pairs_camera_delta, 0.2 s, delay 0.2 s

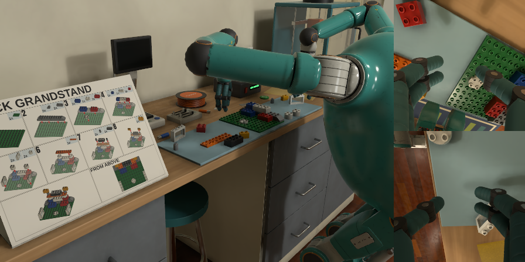R 439 -151 1517, 1 93 37, -73 -25 64, 39, tips 0 -28 145, 12 27 146, -12 27 147. L 102 -96 1331, 0 92 38, 35 -36 87, 41, tips 0 30 145, 12 -28 146, -12 -29 147. Base. Camera 494, 0 -93 -37

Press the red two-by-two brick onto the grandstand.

R: position x=+0 y=+0 z=+0 rotation rx=+0.0 ry=+0.0 rz=-0.1 grip=+1 thumb thumb_x=+0 thumb_y=+0 thumb_z=+0 index index_x=+0 index_y=+0 index_z=+0 middle middle_x=+0 middle_y=+0 middle_z=+0 | L: position x=-73 y=+32 z=-36 rotation rx=-0.4 ry=-10.4 rz=-4.3 grip=-1 thumb thumb_x=+0 thumb_y=+0 thumb_z=+0 index index_x=+0 index_y=+0 index_z=+0 middle middle_x=+0 middle_y=+0 middle_z=-1 | base forward=+0 left=+0 turn_left=+0.0
